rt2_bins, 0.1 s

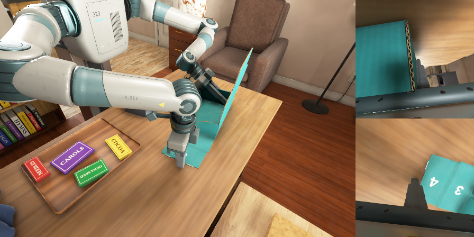R 682 -319 19, 0 0 -100, -21 98 0, 0. L 700 88 29, 83 4 -56, -4 100 0, 9. Base. Camera 839 -641 522, -36 67 -66, 87 49 2

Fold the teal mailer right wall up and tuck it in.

0 128 131 127 128 128 128 255 128 128 128 128 128 128 255 128 128 128
